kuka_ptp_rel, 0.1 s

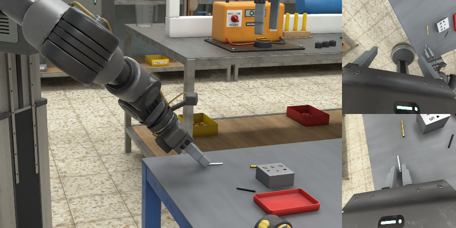R joints 75 22 -120 114 -14 -53 -72, 492 -20 16, 55 44 -71, 62 -79 0, 16. L joints 119 25 -108 93 -83 25 155, 550 218 299, 0 0 -100, 0 -100 0, 110. Torso joints 791. Camera 930 -1075 467, -42 86 -29, 89 45 2

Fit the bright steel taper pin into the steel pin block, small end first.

R: PTP_REL {A1 -0.03, A2 -0.01, A3 -0.02, A4 -0.01, A5 0.08, A6 -0.07, A7 -0.06}
R: GRIP(0.0)
